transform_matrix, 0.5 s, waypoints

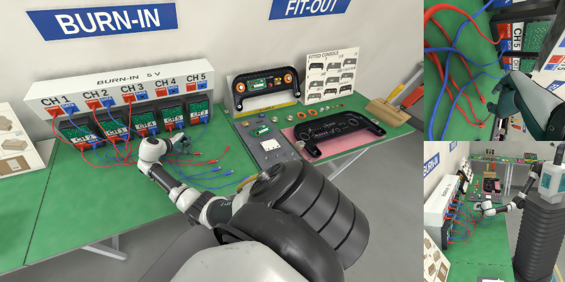R 449 -370 46, -51 -51 -69, 71 -71 0, 11, tips 15 29 124, 15 66 125, 6 43 74, -10 40 66, -21 39 60. Base. Head -49 49. Camera 54 -62 688, 42 -50 -76, -75 -66 2
matrix: 0.488 0.708 -0.510 0.449 0.493 -0.706 -0.508 -0.370 -0.720 -0.004 -0.694 0.046; gripper: 0.011; thumb: 0.015 0.029 0.124; index: 0.015 0.066 0.125; middle: 0.006 0.043 0.074; ring: -0.010 0.040 0.066; little: -0.021 0.039 0.060
base: 0.000 0.000 0.000
head: -0.851 0.848

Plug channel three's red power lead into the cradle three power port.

matrix: 0.501 0.702 -0.506 0.437 0.489 -0.712 -0.503 -0.384 -0.714 0.005 -0.700 0.024; gripper: 0.010; thumb: 0.014 0.029 0.124; index: 0.015 0.065 0.125; little: -0.021 0.039 0.059
